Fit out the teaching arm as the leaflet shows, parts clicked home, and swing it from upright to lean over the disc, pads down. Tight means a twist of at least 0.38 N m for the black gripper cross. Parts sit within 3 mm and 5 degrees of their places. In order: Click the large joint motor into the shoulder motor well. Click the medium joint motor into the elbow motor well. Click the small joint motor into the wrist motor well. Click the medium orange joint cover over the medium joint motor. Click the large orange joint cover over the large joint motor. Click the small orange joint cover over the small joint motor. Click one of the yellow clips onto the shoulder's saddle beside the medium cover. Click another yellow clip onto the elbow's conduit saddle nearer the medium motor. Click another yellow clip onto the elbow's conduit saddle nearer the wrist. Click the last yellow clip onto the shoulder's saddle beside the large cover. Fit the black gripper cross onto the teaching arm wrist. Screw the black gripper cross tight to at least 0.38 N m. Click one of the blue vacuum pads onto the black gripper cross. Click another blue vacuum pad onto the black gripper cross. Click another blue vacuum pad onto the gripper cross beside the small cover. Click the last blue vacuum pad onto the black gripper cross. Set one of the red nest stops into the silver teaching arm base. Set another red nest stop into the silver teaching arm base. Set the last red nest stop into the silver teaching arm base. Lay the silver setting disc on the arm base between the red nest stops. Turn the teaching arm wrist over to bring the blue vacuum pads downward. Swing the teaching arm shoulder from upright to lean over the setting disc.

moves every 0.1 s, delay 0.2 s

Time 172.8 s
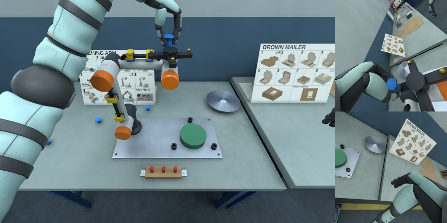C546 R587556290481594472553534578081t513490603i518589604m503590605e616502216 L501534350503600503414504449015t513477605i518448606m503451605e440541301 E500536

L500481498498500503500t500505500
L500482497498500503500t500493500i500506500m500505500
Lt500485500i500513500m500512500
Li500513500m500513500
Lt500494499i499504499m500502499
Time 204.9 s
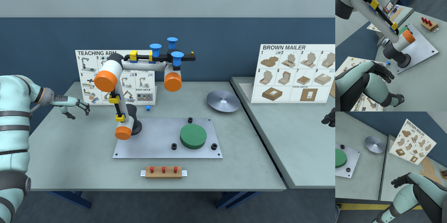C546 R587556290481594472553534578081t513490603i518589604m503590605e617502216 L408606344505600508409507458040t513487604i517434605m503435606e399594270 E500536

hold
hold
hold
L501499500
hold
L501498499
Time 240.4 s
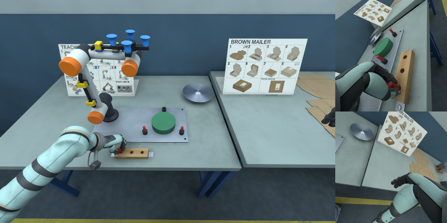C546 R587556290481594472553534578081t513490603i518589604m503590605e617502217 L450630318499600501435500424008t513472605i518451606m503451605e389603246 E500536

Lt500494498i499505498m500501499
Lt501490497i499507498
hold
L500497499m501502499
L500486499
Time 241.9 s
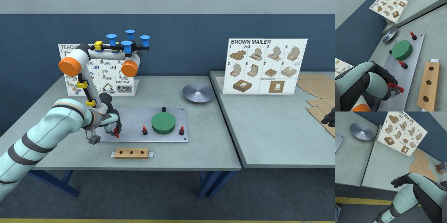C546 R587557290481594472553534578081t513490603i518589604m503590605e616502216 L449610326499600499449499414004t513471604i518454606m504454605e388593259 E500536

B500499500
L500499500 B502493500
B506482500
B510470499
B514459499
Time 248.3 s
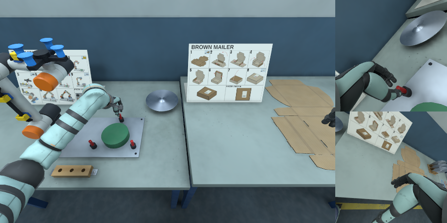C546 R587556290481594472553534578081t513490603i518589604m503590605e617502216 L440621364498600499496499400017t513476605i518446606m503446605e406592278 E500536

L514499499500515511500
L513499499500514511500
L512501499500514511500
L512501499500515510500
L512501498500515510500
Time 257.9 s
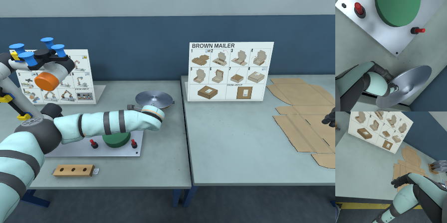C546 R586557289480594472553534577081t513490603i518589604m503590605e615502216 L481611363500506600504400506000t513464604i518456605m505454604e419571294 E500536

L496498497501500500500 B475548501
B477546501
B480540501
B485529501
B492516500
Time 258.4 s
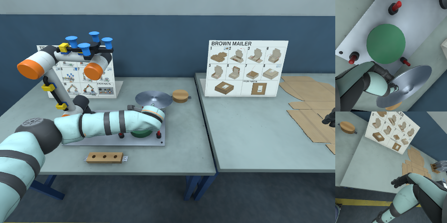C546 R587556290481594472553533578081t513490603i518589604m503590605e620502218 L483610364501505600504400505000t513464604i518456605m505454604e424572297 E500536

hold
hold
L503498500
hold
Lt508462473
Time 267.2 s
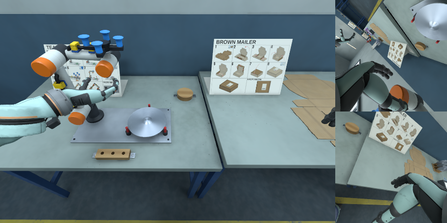C546 R587556290481594472553534578081t513490603i518589604m503590605e617502217 L449558337501501600401490501066t512500604i518422605m504421605e370561248 E500536

hold
L500499499500500500500
hold
hold
hold
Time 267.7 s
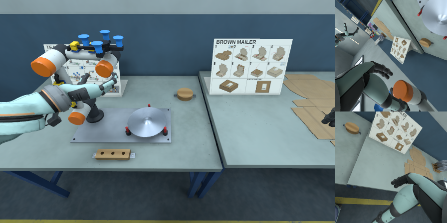C546 R587556290481594472553534578081t513490603i518589604m503590605e617502217 L450555337500500600400495500066t512500604i518422605m504421605e370563249 E500536

hold
hold
L501498498
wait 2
L500499499
hold
L500498504501500501500
L500498513
L500498519501500501500
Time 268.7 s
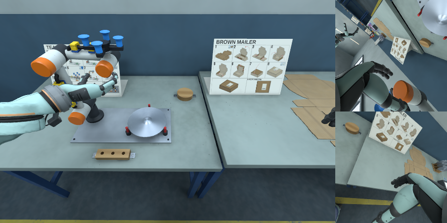C546 R587556290481594472553534578081t513490603i518589604m503590605e617502217 L450555337500500600400494500066t512500604i518422605m504421605e370563249 E500536

L500498521
L500498520
L500498518
L500498513t500495500i500505500m500505500
L500499506
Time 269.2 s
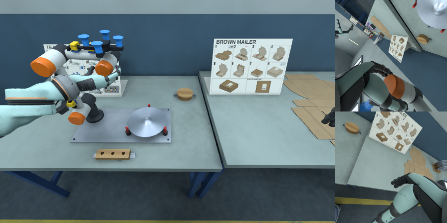C546 R587556290481594472553534578081t513490603i518589604m503590605e617502217 L450555348500499600400493500066t512500604i518422605m504421605e373562256 E500536

L500499501t500495500i500505500m500505500
L500498500t500495500i500505500m500505500
L500498500t500495500i500505500m500505500
Lt500495500i500505500m500505500
Lt500496500i500505500m500505500
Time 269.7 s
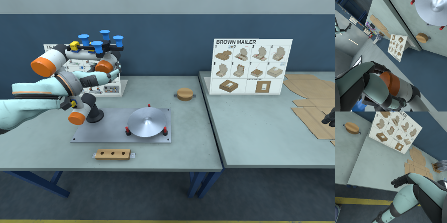C546 R587556290481594472553534578081t513490603i518589604m503590605e617502217 L450555352500499600400493500052t513494604i518429605m504428605e374562259 E500536

Lt500496500i500505500m500505500
Lt500501500i500505500m500505500
Lt500501500i500501500m499500500
Lt501486498i499509498m500504499
Lt502470494i499517496m500508498
Lt503461488i499524493m500513496
Lt503463488
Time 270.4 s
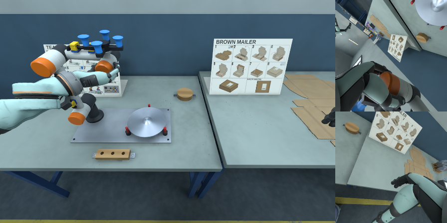C546 R587556290481594472553534578081t513490603i518589604m503590605e616502217 L450555352500499600400493500043t513490604i518435605m503434605e374562259 E500536

Lt503463487i499526492m501515496
hold
L500498498
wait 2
L500498498500500508500
L500498498500500515500
L500498498500500517500
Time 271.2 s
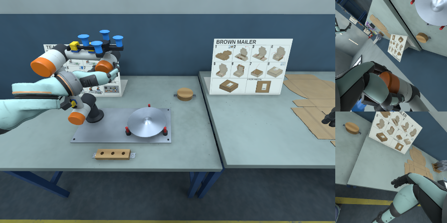C546 R587556290481594472553534578081t513490603i518589604m503590605e617502216 L450555352500499600400491500039t514487605i518436605m503435605e374562259 E500536

L499498498500500518500t497463487m501513496
L499499498500500519500
L498499498499500519500t492463486
L498499498499500519500t490463486
L498500498500500519500t489463486i501527492
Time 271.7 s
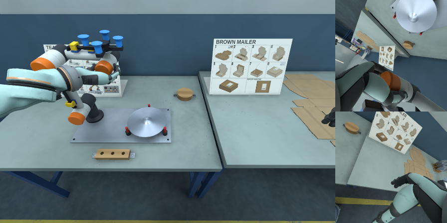C546 R587556290481594472553534578081t513490603i518589604m503590605e616502217 L450554352500498600408460500038t523487604i516435605m502437605e374547260 E500536

L498501498500500519500
L497501499499499519500
L497500499499499519500t491463487
L498499498500500519500
L498498498500500519500
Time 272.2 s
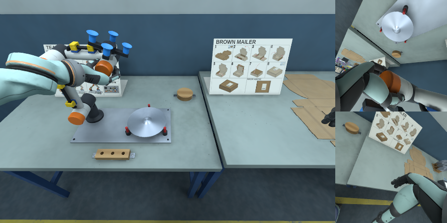C546 R587556290481594472553534578081t513490603i518589604m503590605e616502217 L450554352500499600424435499039t515487604i518434605m503437605e376539263 E500536

L499498498500500519500
L499498498501499518500
L499497498501499518500t500464487m501514496
L499497498500500518500
L499497498500500518500
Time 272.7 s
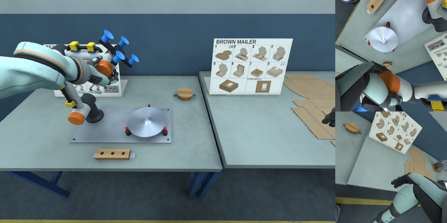C546 R587556290481594472553534578081t513490603i518589604m503590605e616502216 L450554352500499600453412499039t509487604i519435605m503435605e380535268 E500536

L499497498501499518500t502464488
L499497498501499518500
L499497498501500518500
L499497498501500518500t503464488
L499497498501499518500
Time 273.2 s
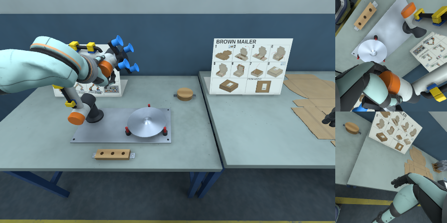C546 R587556290481594472553534578081t513490603i518589604m503590605e616502216 L450554351500499600485401499039t509486604i519435605m504435605e384532273 E500536

L499497498500499518500
L499497498500500518500
L499497498501500518500t504464488
L499497498501500518500
L499497498501499518500
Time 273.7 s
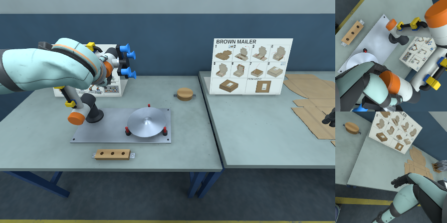C546 R587556290481594472553534578081t513490603i518589604m503590605e616502216 L449554351501500600519402500039t510486604i519435605m504435605e390529278 E500536

L499497498501499518500
L499497498501500518500
L499497498500500518500
L500496498500500518500
L500496498501500518500t504464488
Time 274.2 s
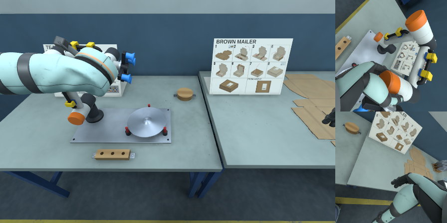C546 R587556290481594472553534578081t513490603i518589604m503590605e616502216 L449554351500499600551414499039t511486604i519435605m504435605e396527283 E500536

L500497498501500518500
L500497498501499518500
L500496498501500518500
L500496498501500518500
L500497498500500517500
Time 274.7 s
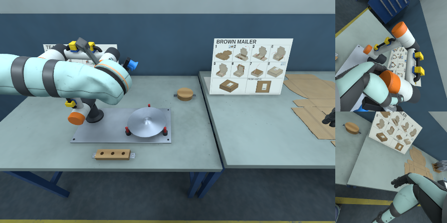C546 R587556290481594472553534578081t513490603i518589604m503590605e616502216 L450554351500499600576435500039t512486604i519434605m503435605e402525286 E500536

L500497498500500511500
hold
hold
Lt506464487
Lt505472492i498521495m500511497
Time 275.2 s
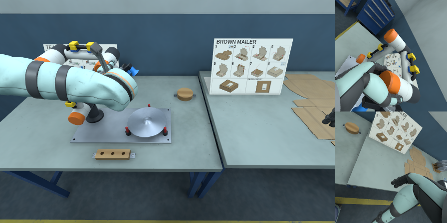C546 R587556290481594472553534578081t513490603i518589604m503590605e616502216 L450554351500499600587451500039t510486604i520435605m504435605e406525288 E500536

L501497498501500498500t501490499i499507499m500504499
L501498497501500496500t500501500i500499500m500499500
L500498497500500496500
L500498497500500496500t501502500i500499500m500499500
L500498496500500496500t501502500i500499500m500499500
L500499496500500496500t501506500i500495500m500496500
L500499492500500497500t502510500i499489500m500490500
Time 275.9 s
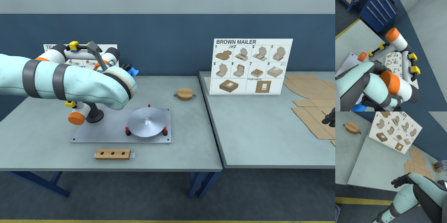C546 R587556290481594472553534578081t513490603i518589604m503590605e616502216 L450554351500499600584446499044t510488604i519432606m504432606e405525288 E500536

L500499486500500498500t502511500i499487499m500487499
L500499479500500498500i499494500m500493500
L499499474500500498500t501503500i499500500m500499500
L500498474500500497500
L503499476499499495500t501497500i499502500m500502500
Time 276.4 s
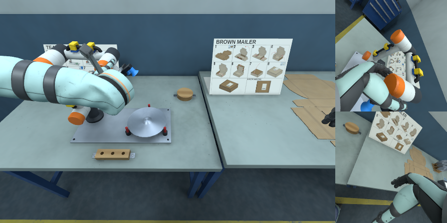C546 R587556290481594472553534578081t513490603i518589604m503590605e616502216 L450554345500499600581442499068t512500604i519419605m503420605e403523287 E500536

L509501482499499490500t500495500i500504500m500505500
L516503488500498485500t500495500i500504500
L519504492499498482500t500499500i500501500m500500499
L518504494499499482500t500491500i500505500m500502499
L517504495500499482500t500499500i500502500m500502500
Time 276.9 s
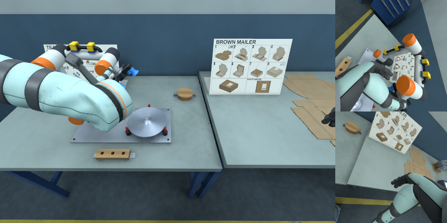C546 R587556290481594472553534578081t513490603i518589604m503590605e616502217 L454555335499499600571430500060t513496604i518424605m504425606e406518286 E500536

L515504496500499483500t500494500i500504500m500503500
L508502497500499489500t500503500i500499500m500501501
hold
hold
hold
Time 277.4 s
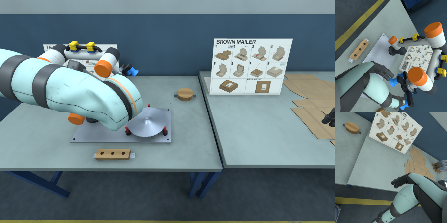C546 R587556290481594472553534578081t513490603i518589604m503590605e616502216 L462558333496500600547412502052t513492605i518428606m504427605e409519288 E500536

hold
L500499499
B499502500
B498509500
B496519500
B494529500
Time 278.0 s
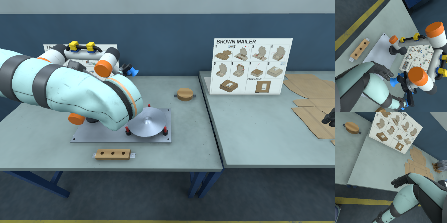C546 R587557290481594472553534578081t513490603i518589604m503590605e616502216 L462558333496500600547412502056t513495605i518426606m504427606e408519288 E500536

B492538500
B490546500
B489553500
B488558500
B486561500
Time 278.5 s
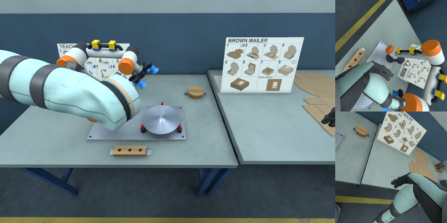C546 R586556290481594472553534578081t513490603i518589604m503590605e619502217 L462558333496500600546411502056t513495605i518426606m504427606e410519288 E500536

B486563500
B486564500
B486564500
B487561500
B488556500
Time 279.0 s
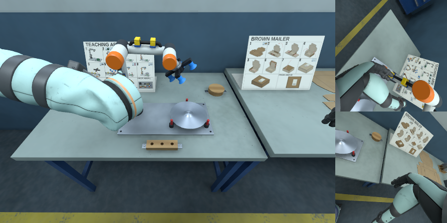C546 R587556290481594472553534578081t513490603i518589604m503590605e620502217 L462558333496500600546411502056t513495605i518426606m504427606e412519289 E500536

B489550500
B491543500
B493535500
B494526500
B496516500
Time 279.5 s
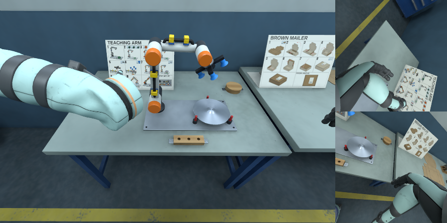C546 R587556290481594472553534578081t513490603i518589604m503590605e619502217 L463558333496500600546411502056t513495605i518426606m504427606e412519289 E500536

hold
hold
hold
hold
hold
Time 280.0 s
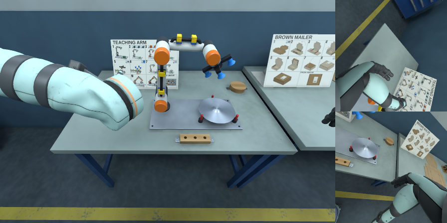C546 R587556290481594472553534578081t513490603i518589604m503590605e616502217 L463558333496500600546411502056t513495605i518426606m504427606e409519288 E500536

hold
L504503502500500492500
L511508507500500484500
L512510508501500481500
L511509507501501481500
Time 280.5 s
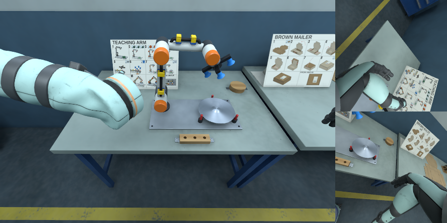C546 R587556290481594472553534578081t513490603i518589604m503590605e617502217 L464559334496501600539408502056t513495605i518426606m504427606e409520289 E500536

L509508506500501481500
L508507506500501481500
L509507506501501481500
L509507505501501481500
L509507505501501481500
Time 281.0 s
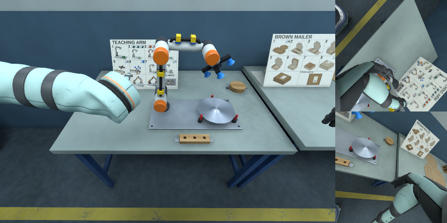C546 R587556290481594472553534578081t513490603i518589604m503590605e616502216 L470564339496501600504400501056t513495605i518426606m504427606e405530290 E500536

L508506505501501481500
L508506505501501481500
L508507505500501481500
L507507505500501481500
L507506506501501481500
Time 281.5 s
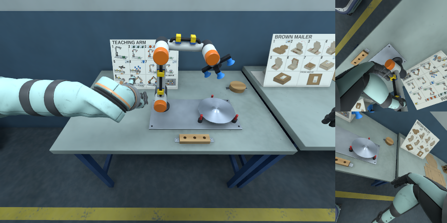C546 R587556290481594472553534578081t513490603i518589604m503590605e616502216 L475569342497501600468405500056t513495605i518426606m504427606e401540289 E500536

L508506506501500481500
L508506505501500481500
L508506505501501481500
L508506505501501482500
L507506506501501482500
